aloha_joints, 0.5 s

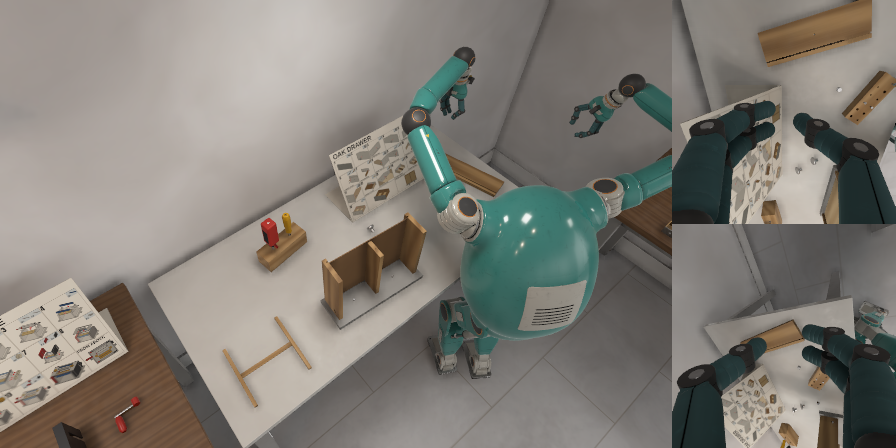R joints 98 109 -51 117 118 -84 -158, 419 -330 336, 28 22 -93, -91 -24 -33, 34, tips 0 -25 145, 12 25 147, -12 25 147. L joints 126 47 -75 68 107 -103 77, 564 105 336, 2 -1 -100, -90 -44 -1, 17, tips 0 18 146, 12 -16 146, -12 -16 147. Torso joints 433. Base. Camera -690 693 1403, 60 -6 -80, -13 -99 -2
[2.196, 0.823, -1.317, 1.182, 1.866, -1.805, 1.344, 0.13, 0.000, 0.018, 0.146, 0.012, -0.016, 0.146, -0.012, -0.016, 0.147, 1.707, 1.899, -0.888, 2.034, 2.057, -1.472, -2.750, 0.27, 0.000, -0.025, 0.145, 0.012, 0.025, 0.147, -0.012, 0.025, 0.147, 0.433, 0.000, 0.000, 0.000]

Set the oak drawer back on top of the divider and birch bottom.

[2.196, 0.828, -1.316, 1.190, 1.867, -1.804, 1.348, 0.13, 0.000, 0.018, 0.146, 0.012, -0.016, 0.146, -0.012, -0.017, 0.147, 1.708, 1.902, -0.887, 2.038, 2.058, -1.471, -2.748, 0.27, 0.000, -0.026, 0.145, 0.012, 0.026, 0.146, -0.012, 0.026, 0.146, 0.433, 0.030, -0.021, 0.000]
